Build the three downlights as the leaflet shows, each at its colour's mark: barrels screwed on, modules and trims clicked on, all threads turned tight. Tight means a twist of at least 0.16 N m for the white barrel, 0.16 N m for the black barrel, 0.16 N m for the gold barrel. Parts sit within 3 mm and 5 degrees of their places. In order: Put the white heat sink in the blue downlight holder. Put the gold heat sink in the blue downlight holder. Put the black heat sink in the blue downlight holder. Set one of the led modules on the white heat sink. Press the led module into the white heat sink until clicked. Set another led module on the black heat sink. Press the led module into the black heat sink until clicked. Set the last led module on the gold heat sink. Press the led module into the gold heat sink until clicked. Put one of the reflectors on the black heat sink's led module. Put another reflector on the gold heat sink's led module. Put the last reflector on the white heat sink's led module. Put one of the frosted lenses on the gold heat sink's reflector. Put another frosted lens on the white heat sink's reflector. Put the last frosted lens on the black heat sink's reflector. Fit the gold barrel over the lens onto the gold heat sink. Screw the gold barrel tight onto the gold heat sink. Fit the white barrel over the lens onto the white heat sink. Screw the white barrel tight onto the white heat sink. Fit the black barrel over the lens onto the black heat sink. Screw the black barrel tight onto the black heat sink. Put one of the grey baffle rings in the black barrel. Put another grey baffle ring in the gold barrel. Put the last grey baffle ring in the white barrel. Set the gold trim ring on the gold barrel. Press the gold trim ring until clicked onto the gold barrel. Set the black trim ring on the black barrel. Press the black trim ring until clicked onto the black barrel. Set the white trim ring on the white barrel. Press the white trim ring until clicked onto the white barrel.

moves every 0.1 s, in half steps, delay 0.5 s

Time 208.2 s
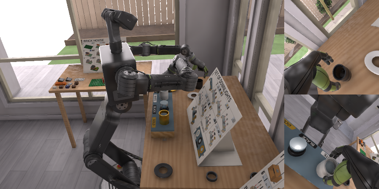C532 R518704587499600500403499478060t515509624i524585625m506585625r490540566l479540559e543651523 L587712640500600500403500524066t515493625i524412626m506413626r490460566l478461560e490661663

Rt500509499i499498499m500498499r500500499
R502500499502510499500t500518498i499495499m500494498r500500497l500500497
R499500498502550499500t501522497i499491499m500490498
R496500498500590500500i499490499r500500497e529514433
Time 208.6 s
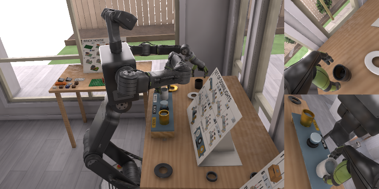C532 R519704587499600500418499443054t516509625i524579625m506579626r490540566l479540559e540649531 L587711640500600500403500524066t515493625i524412626m506413626r490460566l478461560e490660663

R496500495500606500500t501520497i499488499m499488498r500500497l501501498
R496500498502610499500i499489499l501501498
R496500498500610497500t502521497r500500497l501501498e524506405
R497500500502608499500r500500497l500500498
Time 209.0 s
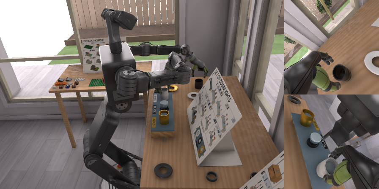C532 R519704587500600500410500456051t515513624i524579625m506580625r490540564l479540557e541650528 L587711640500600500403500524066t515493625i524412626m506413626r490460566l478461560e490660663

R500502500502600499500
R500502500502592499500t505521497r500501498l500500498e510476444
R500502500500586497500
R502500499502580499500t509521497m500488497r500501498l500501498
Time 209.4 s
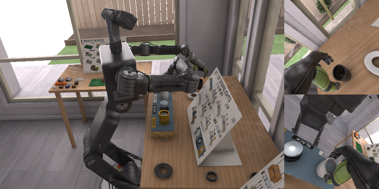C532 R518704587500600499406500534050t514513624i524577625m506579625r490540561l479541555e547652509 L587711640500600500403500524066t515493625i524412626m506413626r490460566l478461560e490660663

R497498497501474502500e498510510
Rt515521497i496490498r499501499
R493498495500454503500
Rt505521497i498488498m500491498r499502499
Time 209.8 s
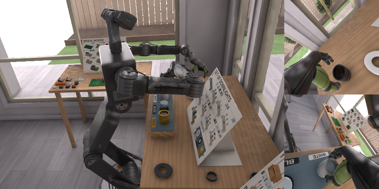C532 R518704587500600500448501585050t510513624i525577625m506580626r490541558l479541552e550647496 L587711640500600500403500524066t515493625i524412626m506413626r490460566l478461560e490660663

hold
R493500495t501521497 L496500495
L496510490
L497522487
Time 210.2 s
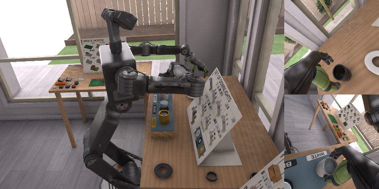C532 R519704588500600500439500579050t519513624i524579625m506577625r490541556l478542551e550648497 L587712640500600500403500524066t515493625i524412626m506413626r490460566l478461560e490660663

Rt500521497 L499536490
L499540496t500497500i500504500m500505500
L499532498
L499518498i500504500m500505500
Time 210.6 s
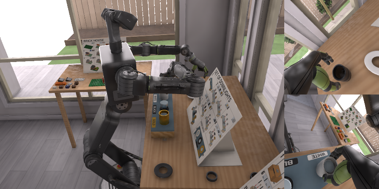C532 R518704587500600500439500579050t518513624i524579625m505577625r490543556l478542551e550648497 L587713639500600500403500524066t515493625i524412626m506413626r490460566l478461560e490661663

L497506497t500497500i500504500m500505500
Li500504500m500505500
Rt499521497 Lt500497500i500505500m500501500
Lt500497500i500505500
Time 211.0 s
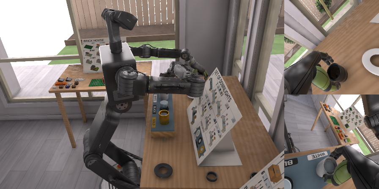C532 R518704587500600500439500579050t518513624i524579625m505577625r490543556l478542551e550648497 L587721638500600500403500524061t515492625i524415626m506417626r490460566l478461560e490664661

Lt500501500i500502500
Lt501494499i499503499m500505499l501500499
Rt499512499i499493499m501496499 Lt501486498i499507499m500509498r500500497l501500497
Rt500501500i500499500m500499500 Lt501479497i499510498m500511497
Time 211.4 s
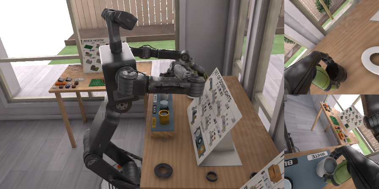C532 R518704587500600500439500579050t518513624i524579625m505577625r490543556l478542551e550648497 L587722638500600500403500524055t515490625i524420626m506421626r490460566l478461560e490665661

Rt500498500i500502500m500502500 L499496498r500500497l501500497
Rt500496500i500504500m500504500 Lt501479497i499512499m500512498r500500497l501500497
Rt500495500i500506500m500507500r500499502l500499501 Lm500511498
Rt499497500m501507500r500499504l500499503 Lr500500497l500500498
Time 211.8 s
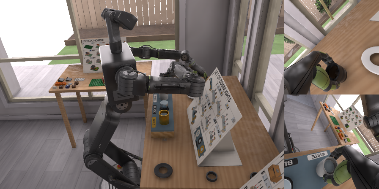C532 R518704587500600500439500579050t517512624i524579625m505577625r490543556l478542551e550648497 L587722638500600500403500524052t515489624i524421625m506422625r490460565l479461559e490665661

Rt498499500m501504500l500499503 Lt501478497r500500497l500500498
R499496498t498501500r500499506l501499505
L497490497
Rr500501503l500500503 L497478497r499499498l500499499
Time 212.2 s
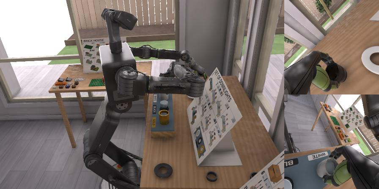C532 R518704587500600499439500579059t517508624i524583625m505582625r490543556l478541551e550648497 L587722638500600500403500524051t515488624i524422626m506423625r491460561l480461555e490665661

R497490497r500500502l500500502 L493460492
R497476497r500500502l500500502 L483446480500504500500
R502466487500502500500t500502500i500499500m500499500r500499502l501499502 L469440464500510500500t502478497r500498499l500499499
R508468467500504500500t500509500i500496500m500496500r500499500l501500500 L450440442500516500500
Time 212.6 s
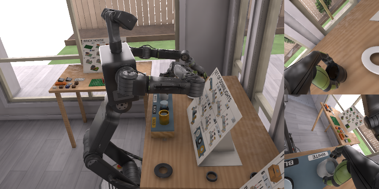C532 R518704587500600499438500579063t515508624i524586625m506586625r490541563l479540556e550648497 L587721638500600500403500524051t515488624i524422626m506423625r491460558l479461553e490665661

R519474439500510500500t500503500i500498500m500499500r500499501l501500501 L436444423500522500500
R532476409500518500500t500510500i500494500m500495500r500500499l500500499 L426450411501526502500e479482518
R537478386500526500500t500497500i501500500m500499500r500500501l500500501 L419458403501530502500e483484514
R536482376500534500500i500501500 L417464400500534500500e489490509
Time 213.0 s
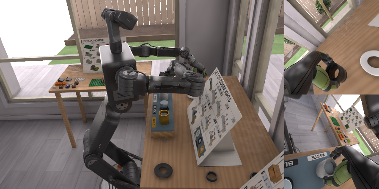C532 R518700587500600499439500579063t515508624i524586625m506586625r490541565l478539559e550646496 L584712634500600500404500527051t515488624i524422626m506423625r490459557l479460552e488662664

R533484373500538500500m500502500 L417470400500538500500
R529484372500540500500m500501500 L415472402500538503500
R525482373498542501500 L415474402500538503500
R524484371498546501500e396480370 L417474400498538501500
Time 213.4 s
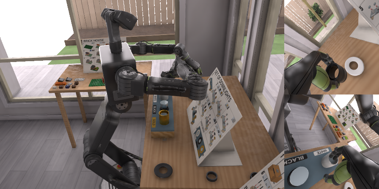C532 R525695569500600500449500586050t515516625i524581625m506582625r490540565l479539559e549643475 L569701617501600501410500544051t515488624i524422626m506423625r490458556l478459551e483658668

R524484371498550501500e380478379 L417476400498538501500
R522484370500552500500e364480395 L417476400500536500500
R521484371497552500500 L415478402501532502500
R521484371497552500500 L416478403500530500500
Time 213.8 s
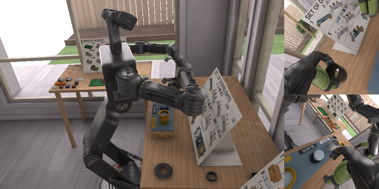C532 R531692542500600500477500597057t515511624i524583625m506583625r490540566l479539560e534640444 L551695596501600501426500567051t515488624i524422626m506423625r490458556l478459551e483658668

R522484373498554501500 L420484408498526501500
R523484374498554501500 L431488420498518501500
R525482376498554501500 L445496439500512500500
R526482374499554498500 L466510463
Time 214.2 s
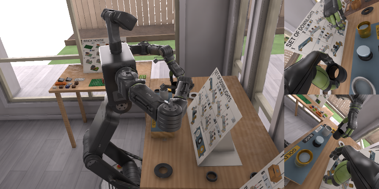C532 R537688514500600500515500599058t515510624i524583625m506583625r490540566l479539560e505636421 L533690574501600501446500584051t515488624i524422626m506423625r490458556l478459551e491659663

R530482376499554498500 L481512484
R534484378497552500500e440502501 L492506497498500501500
R538484382498550501500e463504503
R539486389498546501500e480502501
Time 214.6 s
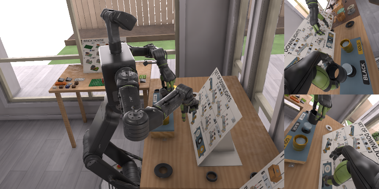C532 R542685486500600500553500585058t515510624i524583625m506583625r490540566l479539560e477634414 L518688557501600501459500591051t515488624i524422626m506423625r490458556l478459551e503662652

R538496404497540500500
R535512422499532498500
R529532438499528498500
R523554451497528500500
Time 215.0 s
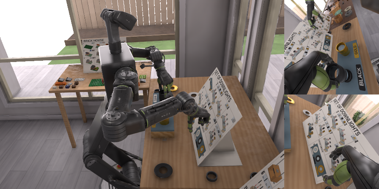C532 R550682459500600501581500558058t515510624i524583625m506583625r490540566l479539560e463634414 L516690554500600500460500591051t515488624i524422626m506423625r490458556l478459551e503663650

R519576460497528500500
R514596470499530498500e521502497
R509608479499530498500e529508496
R505612488499526498500
